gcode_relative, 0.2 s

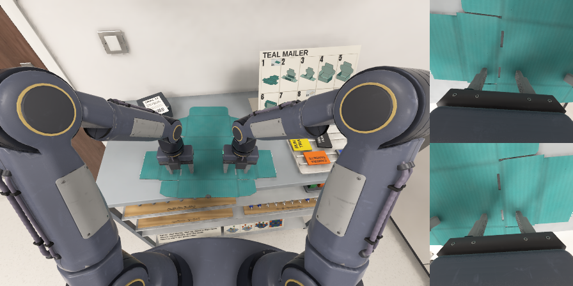R 403 -76 877, 0 7 -100, 0 -100 -7, 64. L 401 122 877, 0 -5 -100, 1 -100 5, 64. Base. Head 0 52. Camera 45 0 1494, 62 0 -79, 0 -100 0

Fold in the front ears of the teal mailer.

T1 G91 G1 X18.2 Y-9.9 Z0.6 A0.0 B0.0 C0.3 S64.5
T2 G91 G1 X16.8 Y-10.0 Z1.3 A0.0 B0.1 C0.6 S63.6
